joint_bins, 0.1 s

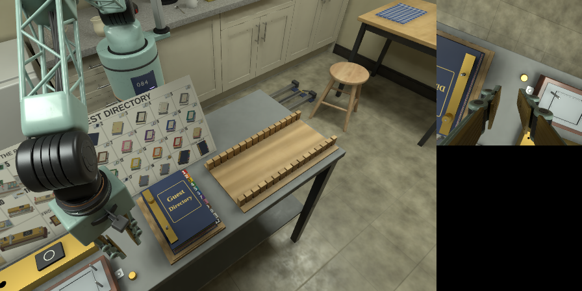R joints 22 57 62 0 61 -36, 955 -380 971, -1 0 -100, 23 -97 0, 34. Torso joints 155. Base. Camera 1310 -313 1618, -56 36 -74, 57 82 -4

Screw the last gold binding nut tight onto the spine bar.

129 130 123 130 131 96 49 128 128 128 128
